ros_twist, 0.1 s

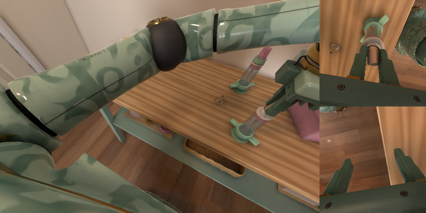R 362 -351 102, 0 0 -100, 100 -1 0, 70. L 479 -119 167, 1 1 -100, -100 -2 -1, 20. Base. Head 29 54. Camera 177 35 435, 51 28 -81, 48 -88 0

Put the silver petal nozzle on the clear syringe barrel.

right_twist: {linear: {x: 0.000, y: 0.000, z: 0.000}, angular: {x: 0.00, y: 0.00, z: 0.00}}
right_gripper: {position: 0.070}
left_twist: {linear: {x: -0.004, y: 0.001, z: -0.003}, angular: {x: 0.00, y: 0.00, z: 0.00}}
left_gripper: {position: 0.033}
cmd_vel: {linear: {x: 0.000, y: 0.000}, angular: {z: 0.00}}
head: {pan: 0.00, tilt: 0.00}
